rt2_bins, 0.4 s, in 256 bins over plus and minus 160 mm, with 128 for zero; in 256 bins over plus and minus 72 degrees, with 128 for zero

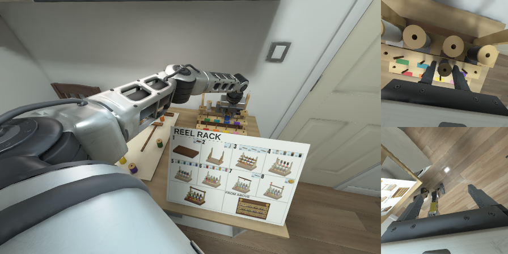R 386 -314 264, 0 0 -100, 0 -100 0, 110. L 655 250 128, 22 13 -97, 50 -87 0, 40. Base. Head 40 43. Camera 104 53 552, 56 47 -68, 64 -77 0

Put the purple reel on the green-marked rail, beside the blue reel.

0 128 128 128 128 128 128 0 128 128 159 128 128 128 163 128 128 128 128 128
